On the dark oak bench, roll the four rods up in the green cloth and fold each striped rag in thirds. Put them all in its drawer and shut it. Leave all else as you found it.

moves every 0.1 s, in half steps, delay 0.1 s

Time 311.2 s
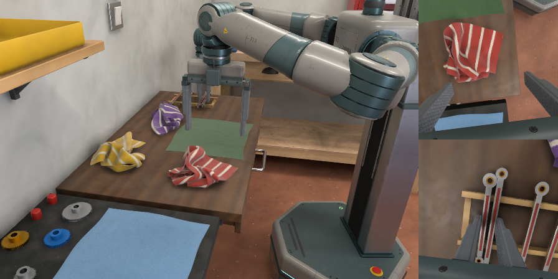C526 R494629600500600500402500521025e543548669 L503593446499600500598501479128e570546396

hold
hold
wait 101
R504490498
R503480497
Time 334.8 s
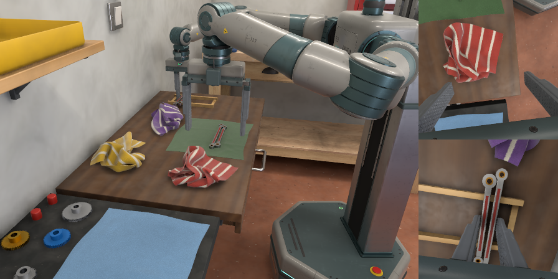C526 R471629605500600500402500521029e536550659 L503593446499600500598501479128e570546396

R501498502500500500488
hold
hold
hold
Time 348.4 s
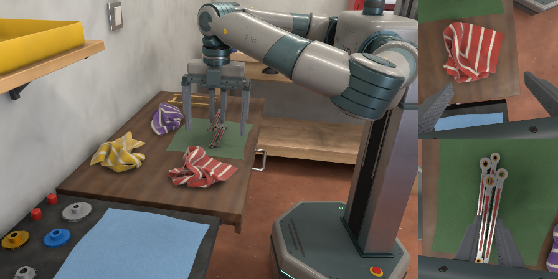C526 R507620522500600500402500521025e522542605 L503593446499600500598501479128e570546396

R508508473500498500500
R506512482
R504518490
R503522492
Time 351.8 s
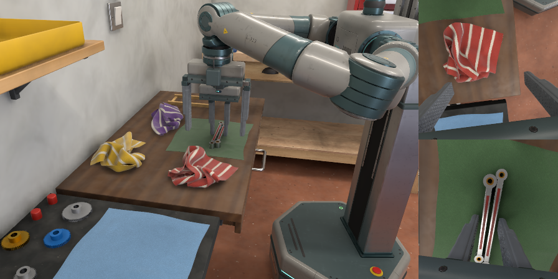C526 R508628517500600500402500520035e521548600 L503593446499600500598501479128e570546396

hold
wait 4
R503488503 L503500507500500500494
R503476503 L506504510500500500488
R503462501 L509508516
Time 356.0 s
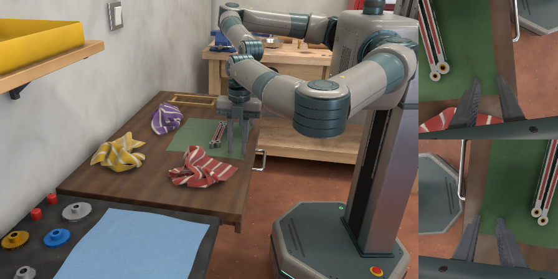C526 R534629539500600500402500520029e522544620 L521629485500600500598500479029e555561407

R499510503 L500508500
R499508503 L500508500
R499506503 L501506502
L503504501
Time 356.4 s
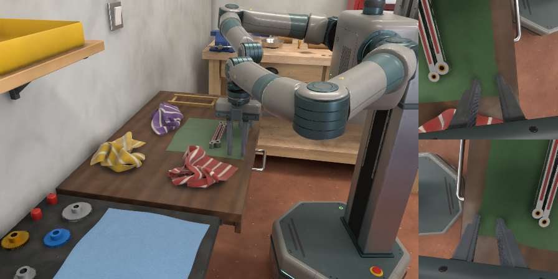C526 R534631539500600500402500520029e522545620 L521631485500600500598500479029e555562407

hold
hold
R501502502500500500497 L501502502500500500496
R499502503500500500492 L501502502500500500490
R497502503 L499502503
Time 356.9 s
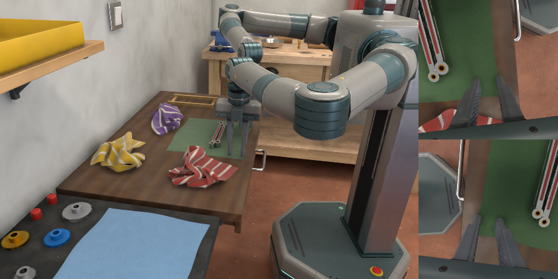C526 R534631539500600500402500520021e522546621 L521631485500600500598500480019e555562407

R497502503500500500496 L497502503500500500497
R495502504 L495502504
R495502504500500500496 L494502502500500500496
R493502503 L494500502
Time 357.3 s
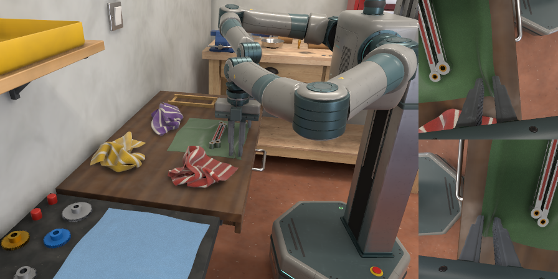C526 R533631539500600500402500520014e522546621 L520631485500600500598500480013e555562408

R493502503500500500496 L494500502500500500496
L494500502
R495500504499500503497 L494500502500500500497
R495500504 L494500502
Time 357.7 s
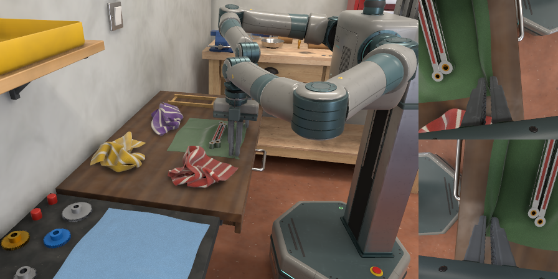C526 R532631539501600500402500520005e522546621 L519631485500600500598500480002e554562408

R495500504 L497500503500500500505
R497500503500500500504 L499500503
hold
hold
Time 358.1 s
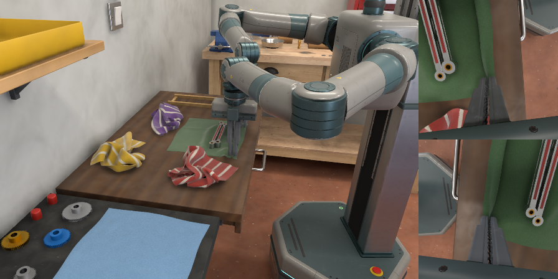C526 R531631539500600500402500520004e523546622 L519631485501600500598499480004e554562408

R501500502500500500495 L501500502500500500495
hold
R499500503
hold
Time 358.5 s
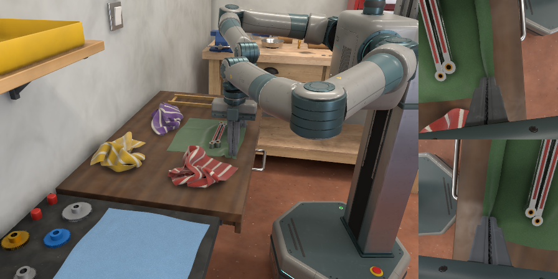C526 R531631539500600500402500520002e523546622 L518631485501600500598499479002e554562408

hold
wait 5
R499494503 L499494503
R495486504 L496486502
R491476504 L493476503e493480505
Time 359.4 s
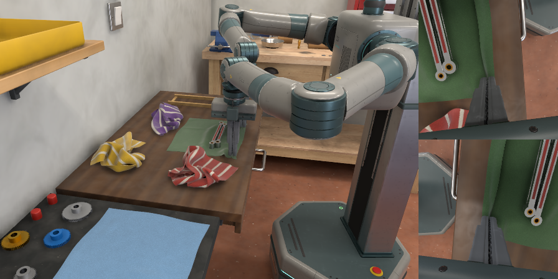C526 R531630539500600500402500520002e523546622 L518631485501600501598499479002e554562408

R487468505 L491468504e493478505
R484466504 L487464505
R481468506 L485466506
R479472507498500496500 L481472506498500496500
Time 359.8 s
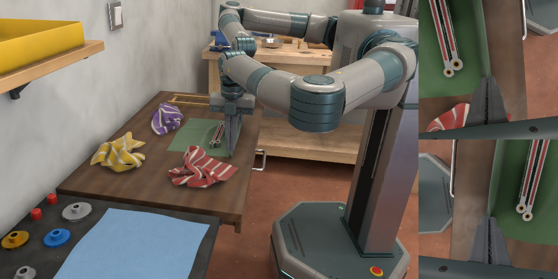C526 R528625540500600500402500520002e523542623 L516625486501600501598499480002e553558409

R475474508499500492500 L476474506497500493500
R472476510496500484500 L472476505496500484500
R468480511495500478500 L468478507495500478500
R468484511494500474500 L469482509494500474500
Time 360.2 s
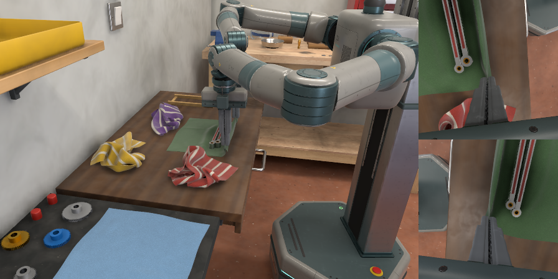C526 R523621541508600498402508520002e524542626 L511621486508600499598492480002e548556414

R470488511495500472500 L469486509493500473500
R473494509495500472500 L473492507493500473500
R475496508495500472500 L474496506493500473500
R477500507493500473500e498524496 L479502507494500474500e458492561
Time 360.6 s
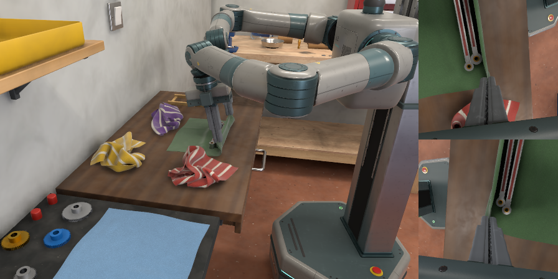C526 R518620542522597496405522520002e524546628 L507620487523597496595477480002e543556421

R482504508494500474500e497534493 L479504507494502474500e459480563
R483504507494500476500 L481504506493502477500e463482561
R485504506494500476500e498524490 L483504505493500477500e466486560
R487508505495500478500e493538483 L486508504494500481500e469490556
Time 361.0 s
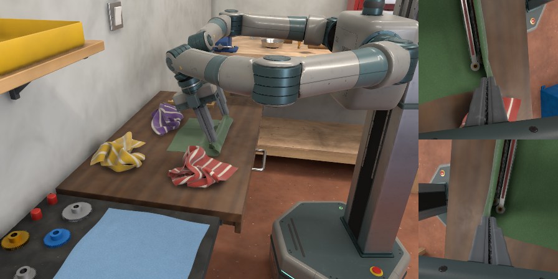C526 R514621543538592492410539518002e523551627 L502621488539592492590461481002e535553432

R488510503496500480500e496536480 L490508502495500483500e473498550
R491510504497500484500e495538478 L490506502496500484500e478494546
R493510503498500486500e496530480 L493508503496500484500e480498545
R494508502499500487500e497524482 L494508502496500486500e481496543
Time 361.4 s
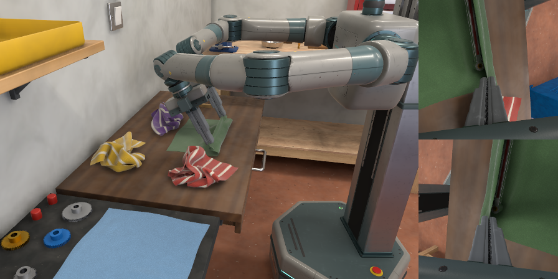C526 R512623544548587490414549518002e522557624 L501623489548587490585451482002e532552440

R495506504498500490500 L494506502498500490500e486498534
hold
R501502502
hold
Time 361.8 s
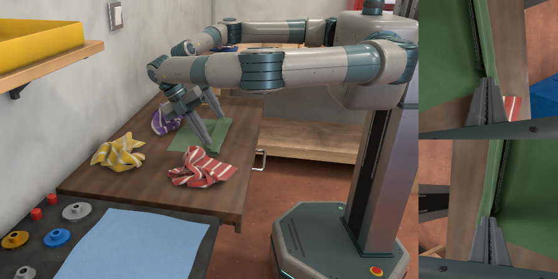C526 R511624544551585489417553517002e522559623 L500624489552585490583447482002e530551443

hold
hold
R503498501499500498510 L503498501499500498510
R501498502499500498507 L503498501499500498507e495498513
Le495494513
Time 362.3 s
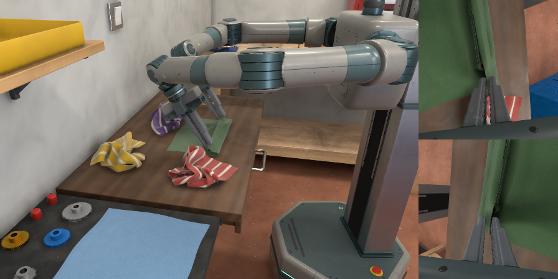C526 R511624544552585489417553517012e522559623 L500624489552585489583447483012e530551443

hold
R503498501501500502508 L503498501500500500508
R503498501
hold
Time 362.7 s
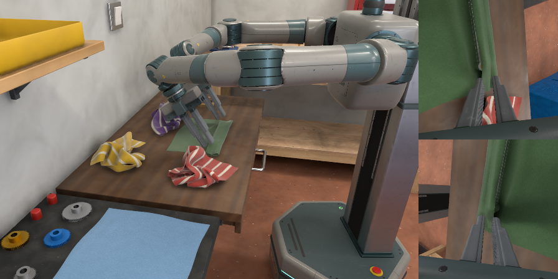C526 R511624544552585489417553517016e522559623 L500624489553584489583446483015e530550444

R503496501500500500500
R503498501500500500507 L500496500500500500507
hold
R501496502500500500508 L501496502500500500508
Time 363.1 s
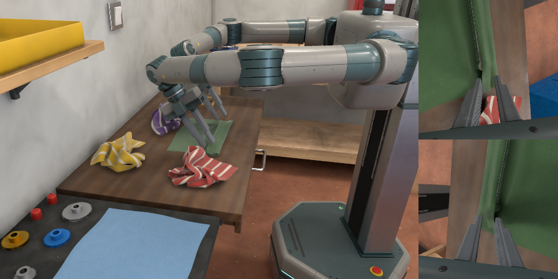C526 R511624544552585489417553517023e522559623 L499624489553584489582446483022e530550444

L503496501
R501494502500500500505 L503496501501500502505
R500494500 L501494502
R500492500500500500505 L501492502500500500505
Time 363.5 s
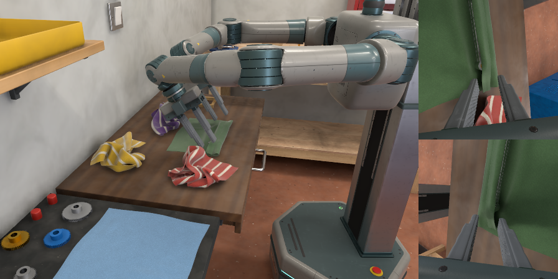C526 R511623544552585489417553517036e522558623 L499624489552585490583447482035e530550444

R500492500 L499490503
R499490503500500500506 L498488501500500500506
R499490503 L498488501
R499490503 L500490500
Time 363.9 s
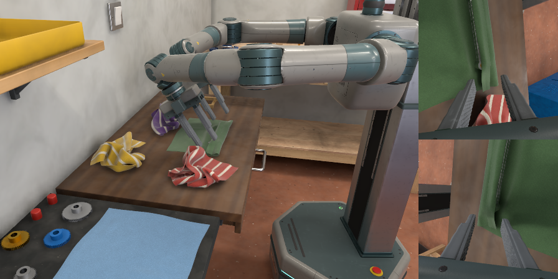C526 R511622544552585489417553517047e522558623 L499622489553584490583446482046e530549444

hold
hold
hold
R498492501497496503500 L499492503497496503500
R494486502496492506500 L494486502496492506500
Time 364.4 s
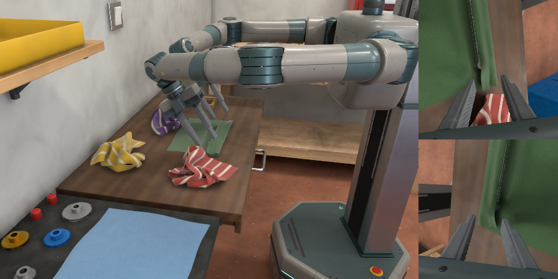C526 R510621544552585489417553517047e522558623 L499622489552585490583447482046e530549444

R491480504493486509500 L489480505493488509500
R486476504492482512500 L487476505492484512500
R483474505491478515500 L483472505491478515500
R481472506492476516500 L481472506490476517500e503472501
